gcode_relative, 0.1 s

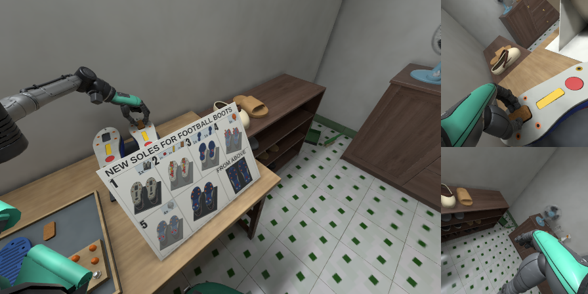R 481 -335 551, 0 0 -100, 100 0 0, 96, tips 15 -12 123, 21 106 124, 4 106 125, -13 107 122, -28 104 102. L 546 550 145, -2 1 -100, -79 62 2, 16, tips 15 -33 124, 24 -64 125, 6 -64 125, -10 -43 56, -22 -42 51. Base. Head 20 39. Camera 127 29 556, 66 27 -70, 34 -94 -4

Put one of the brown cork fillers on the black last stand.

T2 G91 G1 X0.5 Y0.3 Z-0.1 A0.0 B0.0 C0.0 S1.0
